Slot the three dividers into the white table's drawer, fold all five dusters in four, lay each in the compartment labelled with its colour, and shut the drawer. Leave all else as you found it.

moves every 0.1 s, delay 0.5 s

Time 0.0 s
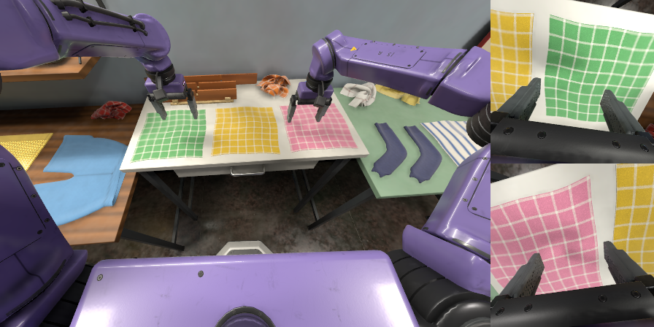C558 R554606362500600500400500497094e599538292 L446596356500600500400500497094e438512277

hold
B497500500
B488500500
B476500500
B464500500
B454500500
B444500500
B437500500
B432500500
B430500500
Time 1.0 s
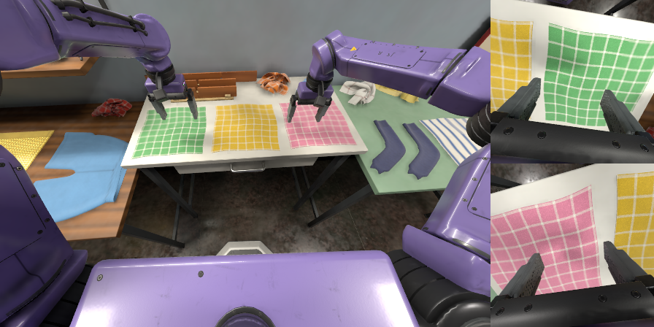C559 R554606362500600500400500497094e599538291 L447597355500600500400500497094e438512276

B430500500
B432500500
B436500500
B442500500
B451500500
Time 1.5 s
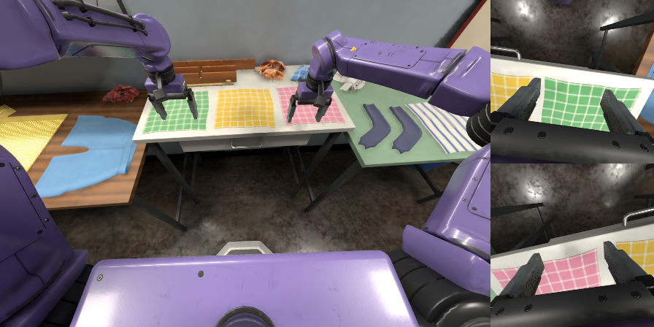C558 R554606362500600500400500497094e599538296 L446596356500600500400500497094e438512281

B462500500
B474500500
B486500500
hold
hold
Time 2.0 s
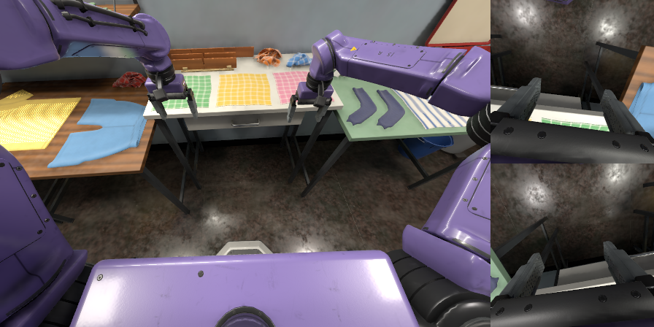C558 R554606362500600500400500497094e599538295 L446596356500600500400500497094e438512281

hold
hold
hold
R492504503504505504497
R485510508507509508493
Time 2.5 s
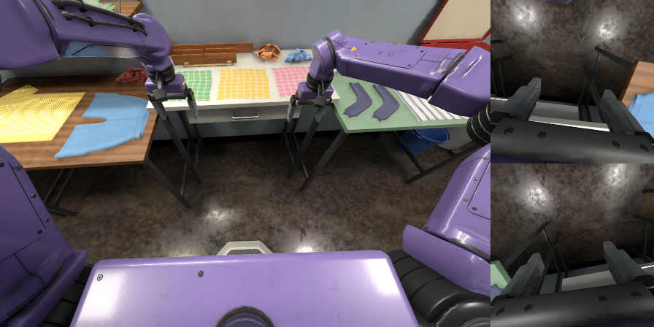C558 R554606362500600500400500497094e599538292 L446596356500600500400500497094e438512277

R478514511510513512500
R477515512512515513497
R475515512513516514500
R475515512513516514497
R475514512513516514500
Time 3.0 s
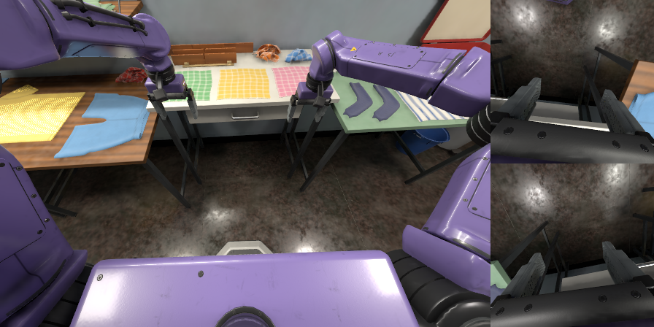C558 R552607363497600503400497501087e600539292 L447596356500600500400500497094e438512277

R476514512513516514497
R476514513513516514500
R476514512513516515496
R475514512513515515500
R476514512513515515497
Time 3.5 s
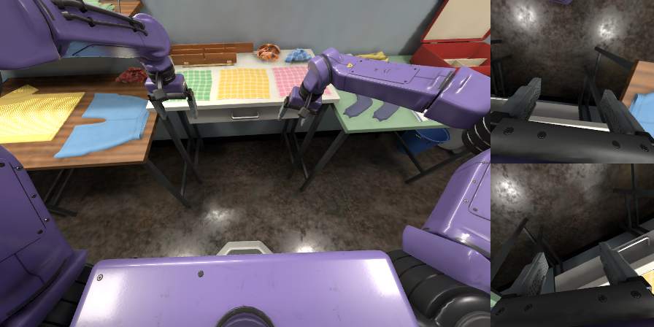C558 R543613367483596521404479519081e605545292 L447596356500600500400500497094e438512278

R476513513513515514500
R477513512513516514497
R476513512512516514500
R477513512513516515497
R477513511513515514500
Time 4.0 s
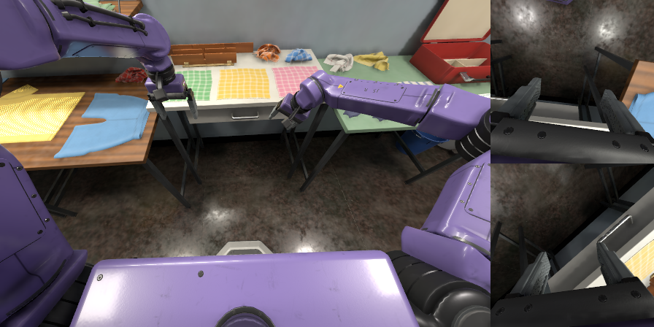C558 R534618372472587541416458533071e607550292 L447596356500600500400500497094e438512277

R477513511513515514496
R477513511513515514500
R477512512513515515497
R478512512513516515500
R479512512513516515497
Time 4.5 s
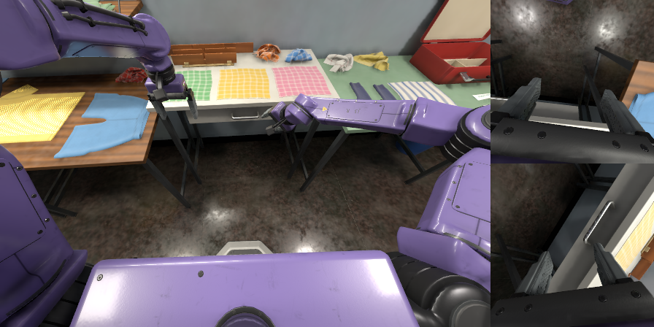C558 R525624377469573561433438540065e605555296 L447596356500600500400500497094e438512277

R479512511513516514500
R479512511514516514497
R479511511514516514500
R479512511514516514496
R480512511513516514500
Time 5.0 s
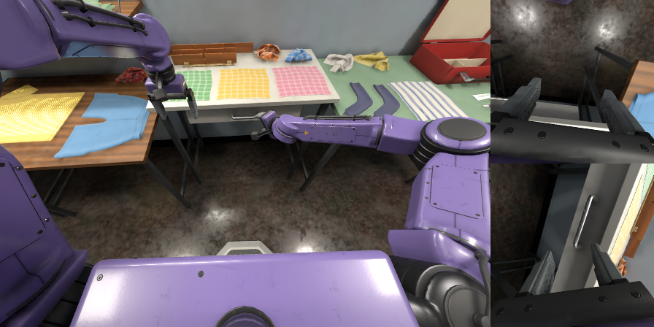C558 R518628381471558576452422541055e602564299 L447596356500600500400500497094e438512277

R480512510513516514497
R480512510513516514500
R481512508513515513500e460531505
R486508506510511510500e470525502
hold
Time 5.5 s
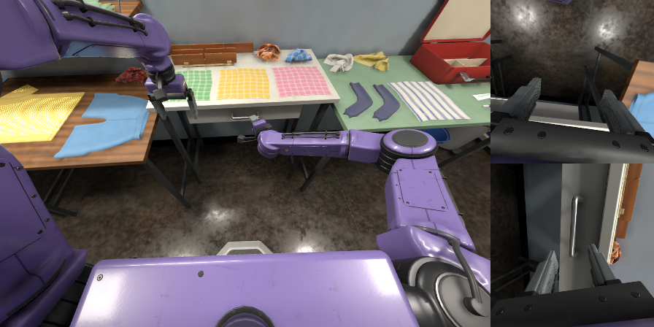C558 R510633386479539590476409534048e593578304 L447596356500600500400500497094e438512277

hold
hold
hold
hold
R499503511
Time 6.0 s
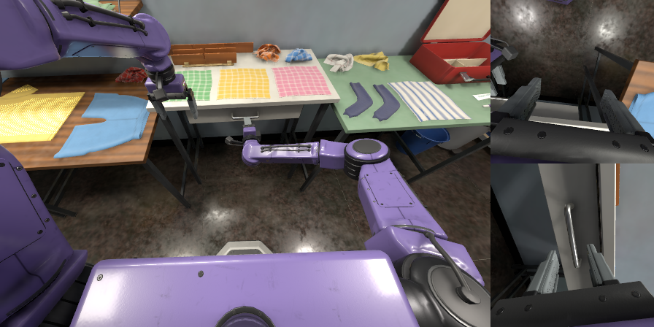C558 R503637390492523597497403522045e579589307 L447596356500600500400500497094e438512277

R499505522
R498507531
R497507534
R497507535
R497506533
R498505524
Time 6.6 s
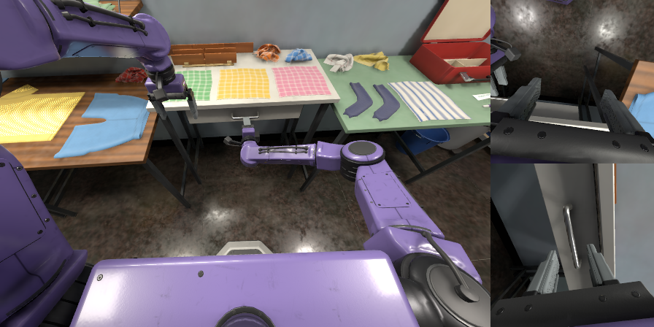C558 R502638391493521598498402521045e576592307 L447596356500600500400500497094e438512278

R499503514
hold
R500499501500500500493
hold
R500499500500500500493
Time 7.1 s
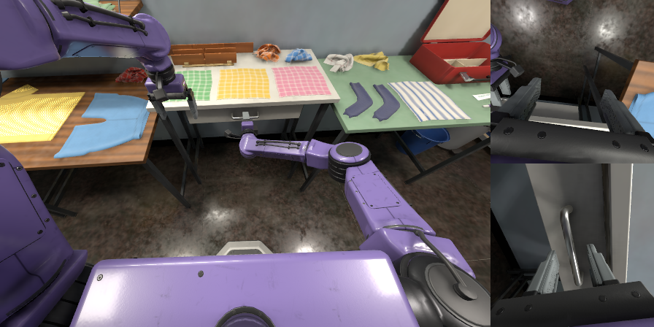C558 R502640403493521598498402521045e569594308 L447596356500600500400500497094e438512277

hold
R500500500500500500493
hold
R500500500500500500493
hold
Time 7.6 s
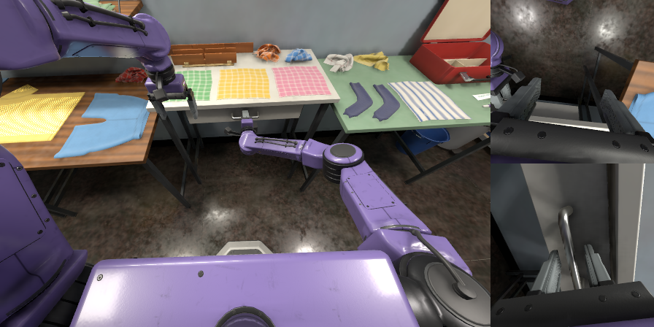C558 R501641406493521598498402521038e567594308 L447596356500600500400500497094e438512277

R500500500500500500493
hold
R500500500500500500496
hold
R500500500500500500496
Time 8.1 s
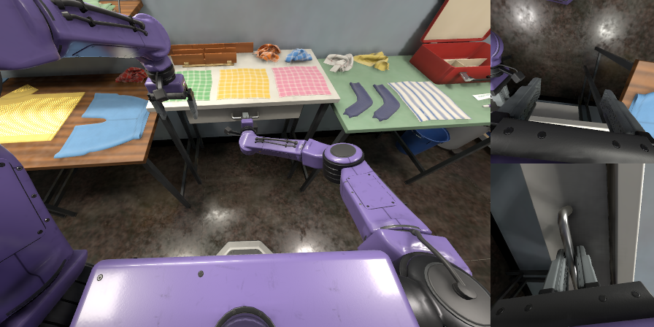C558 R501641406493521598498402521017e567594308 L447596356500600500400500497094e438512277

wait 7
R501500495
R501500489
R502500479
R502499469e520499498
R503499463
R503499460
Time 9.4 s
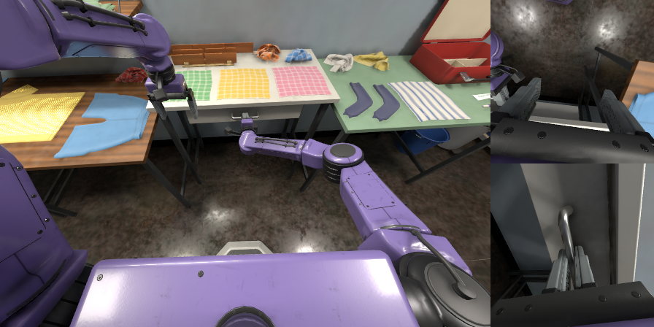C558 R501641406493521598498402521012e567594308 L447596356500600500400500497094e438512277

R503499460
R503500460
R503500459
R503500459
R503500459
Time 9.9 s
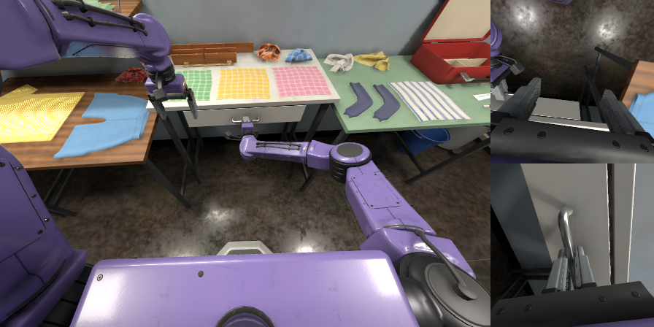C558 R502641398493521598498402521012e572593307 L447597356500600500400500497094e438512277

R503500460e512500497
R503500460
R503500459
R503500459
R503500459
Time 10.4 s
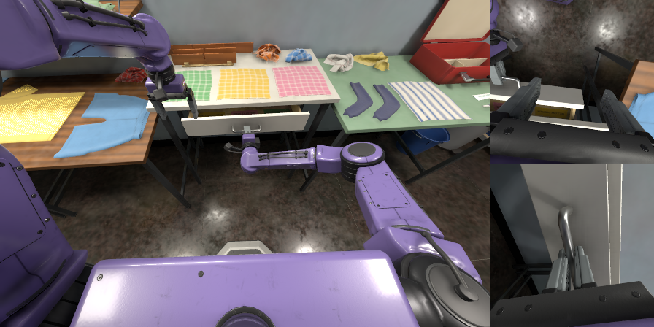C558 R503641381493521598498402521012e579591306 L447597356500600500400500497094e438512277

R503500459
R503500459e504502498
R503500459
R503500459
R503500459
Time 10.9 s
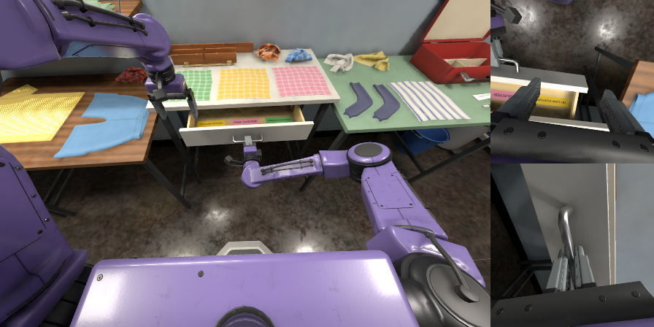C558 R504641366493521598498402521012e583591306 L447596356500600500400500497094e438512277

R503500460
R502500466
R502500473
R501500479
R501500483e499504499
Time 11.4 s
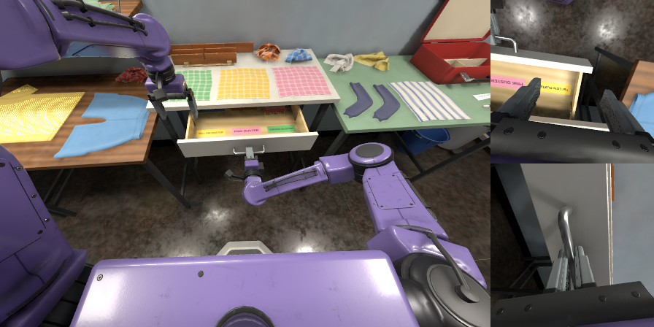C558 R506641350493521598498402520012e583591305 L447597356500600500400500497094e438512277

R501500487
hold
hold
hold
hold
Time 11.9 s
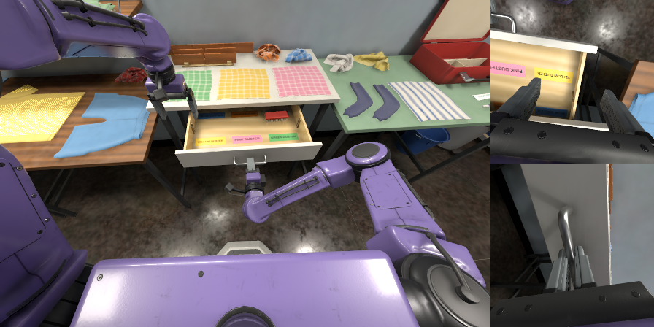C558 R506641339493521598498402521012e582591306 L447597356500600500400500497094e438512277

B495500500
B483500500
B469500500
B462500500
B466500500
B480500500
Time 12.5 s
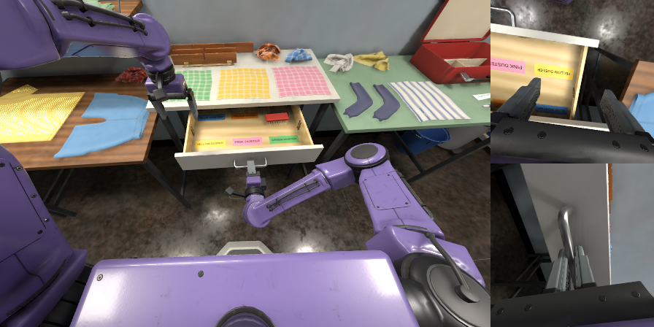C558 R507641337493521598498402521012e582592306 L447596356500600500400500497094e438512277

hold
hold
hold
hold
hold
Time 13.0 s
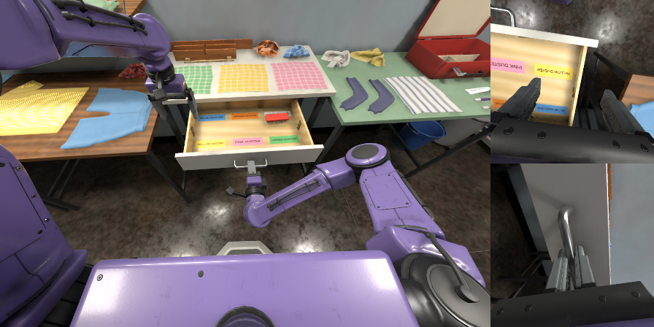C558 R507641337493521598498402521012e582592307 L446596356500600501400500497094e438512279

hold
hold
R500500495
R500500491
R500500486
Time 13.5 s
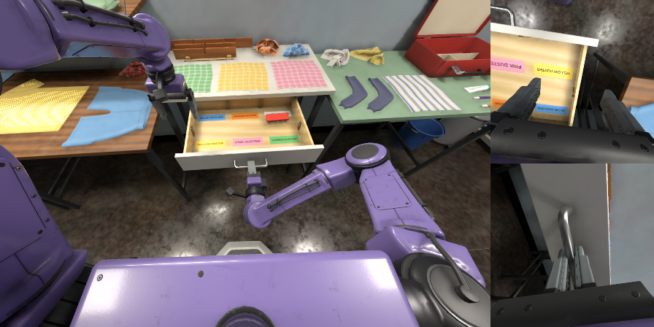C558 R507641337493521598498402521012e582592306 L446596356500600500400500497094e438512278

R501500484
R501501482
R500501482
R500501483
R500501483
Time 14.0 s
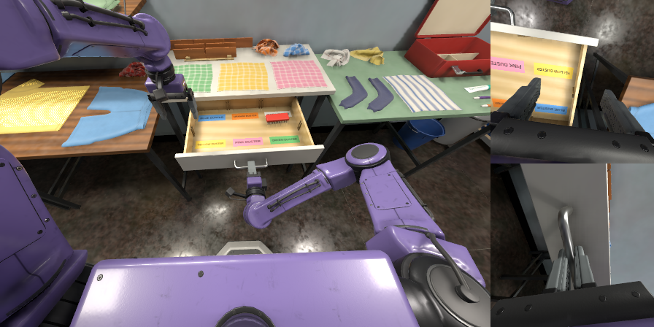C558 R507641335493521598498402521012e582592306 L447596356500600500400500497094e438512277

R500501483
R501501483
R500501487
hold
hold
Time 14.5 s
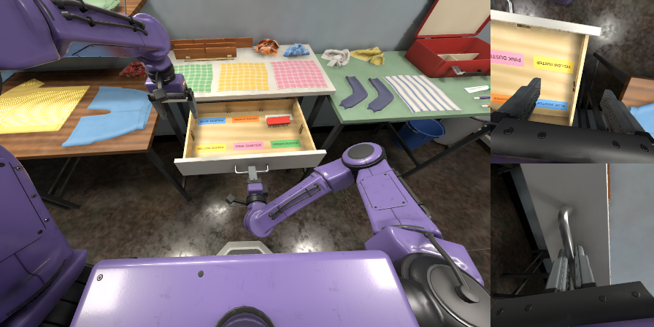C558 R508641329493520598498402520012e580592306 L446596356500600500400500497094e438512277

hold
hold
R500501496
R500501494
R500501492
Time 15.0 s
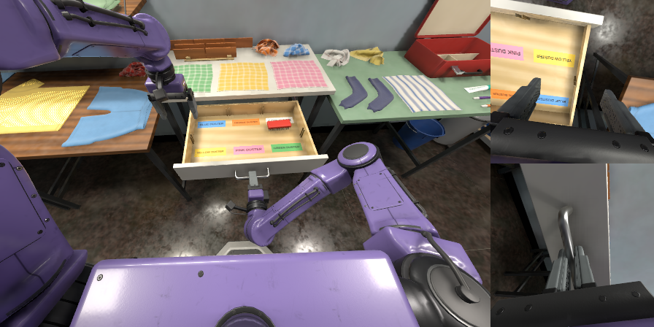C558 R508641325493520598498402520012e578592307 L447596356500600500400500497094e438512277

R500501491
R500501490
R500501491
R500501493
hold
hold
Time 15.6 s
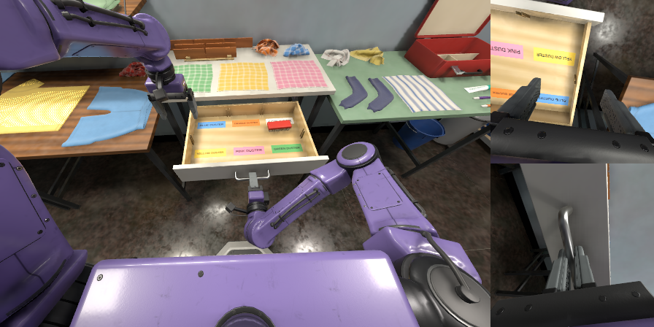C558 R508641323493520598498402520012e577592307 L447596356500600500400500497094e438512277

hold
R499501498499500500532
R499501499498500500500
R500500496493500500500
R501501491487500499500
R501502485481500499500
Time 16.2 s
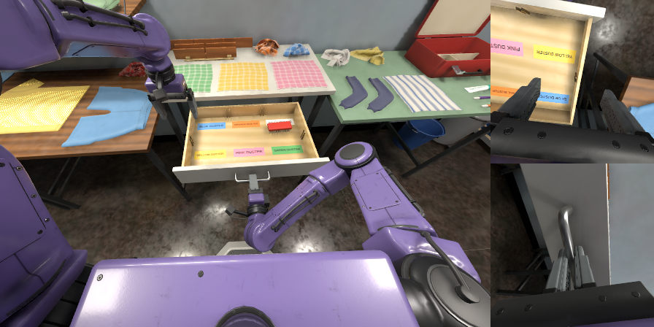C558 R508641321493520598498402520012e576593307 L447596356500600500400500497094e438512277

R501502482479500498500
R501501483478500498500
R501499485479499498500
R501497487479499499500
R501496487480500499500e520508491
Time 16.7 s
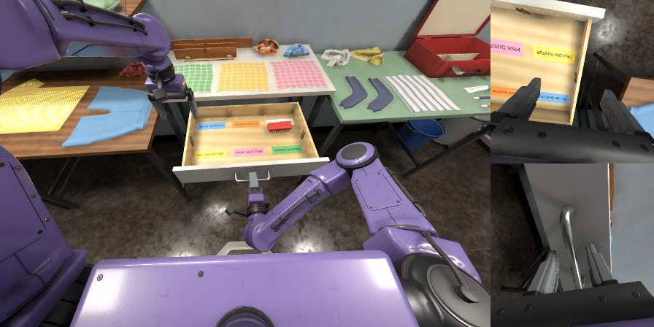C558 R508641320494526596498403526044e578593307 L447596356500600500400500497094e438512277

R501496487480500499500e517508491
R501495488480499498503
R499492492482496496500
R498487498485492493500
R497483503487489491500
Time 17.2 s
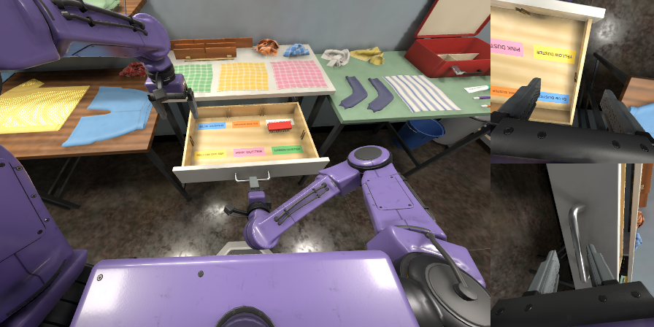C558 R509641314494555584495416554044e586594304 L447596356500600500400500497094e438512277

R497481505488487491505
R496480506488487491500
R496480506489486491503
R496480506489486490500
R497480506489486490500
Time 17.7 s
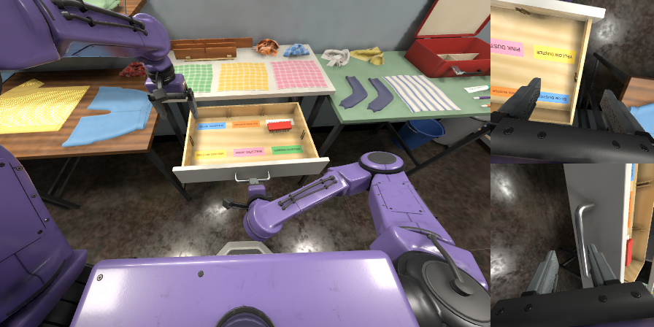C558 R509639310495572569491431572047e590595302 L447596356500600500400500497094e438512277

R497480506489487490500
R497480506488487490505
R497480506488487490500e494487506
R498480507489486491504
R503482513490484492500
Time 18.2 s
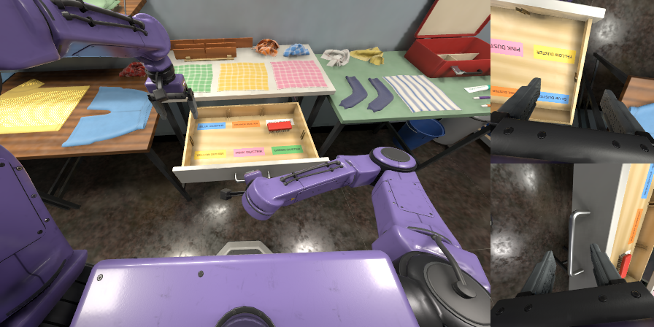C558 R507631313494584554467447578055e592589303 L447596356500600500400500497094e438512277

R508484521492482493504
R513485527492480495500
R516485530493479495504
R517486531493479496500
R517486531493479496503
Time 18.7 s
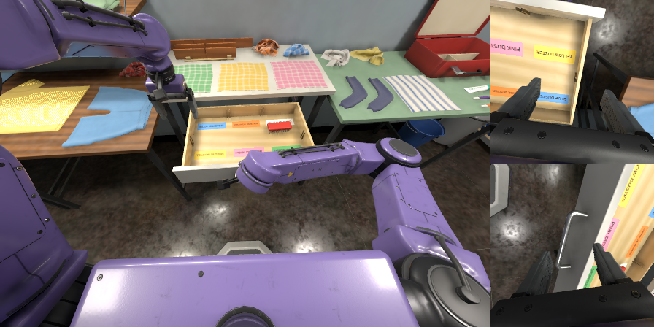C558 R506623315497592540447465577064e590584305 L447596356500600500400500497094e438512277

R516486531493479496500
R517486531494479496504e509489496
R517486530494479495500e506487498
R517486530494479495504e504487499
R517486530493479495500
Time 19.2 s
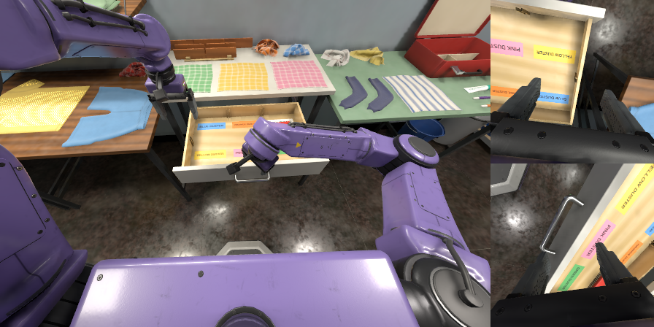C558 R511618325495596529426477563075e597580302 L446597356500600500400500497094e438512277

R517486531493479495504
R517486531493479495500
R517485531494478496503
R518485530494478496500
R518485531494479496504
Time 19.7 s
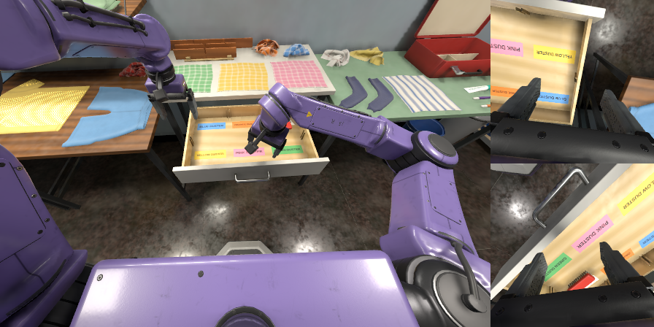C558 R517613336494598520411486543083e599576301 L446596356500600500400500497094e438512277

R518486531493479495500
R517486529494480495500
R512490522495485496500
R507494512
hold
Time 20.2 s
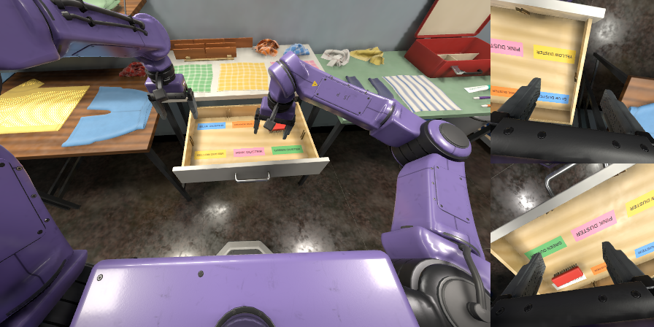C558 R524607349496600508401495514094e597567303 L447596356500600500400500497094e438512277

hold
hold
hold
R500497500 L500498500
R500491500e501494500 L500491500e500491500
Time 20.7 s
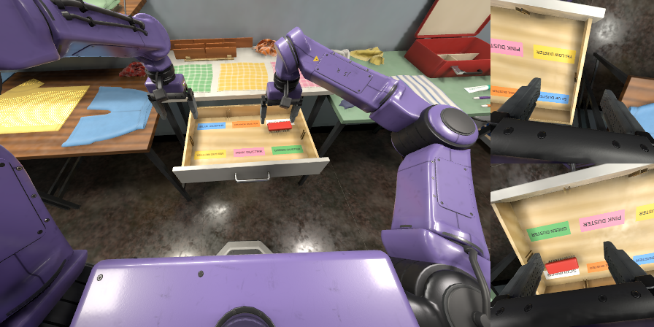C558 R529603358500600500400500493094e593561304 L447596356500600500400500497094e438512277

R500481500e501485500 L500481500e500482500
R500473500e500476500 L500472500e500474500
R500469500e500472500 L500469499e500471499
R500471500e501472500 L500471499e500471500
R500477500e501477500 L500478500e500475501
Re501487500
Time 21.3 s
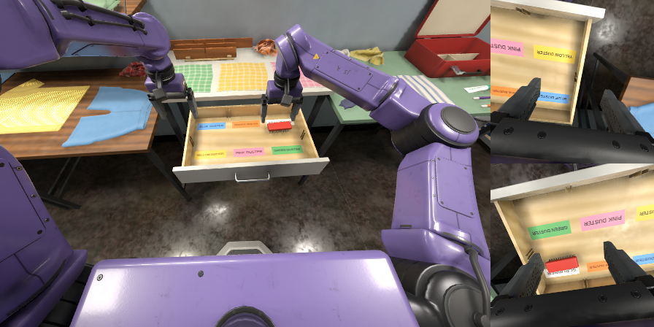C558 R530602358500600500400500493094e592561304 L447596356500600500400500497094e438513277

L500495500
hold
hold
hold
hold
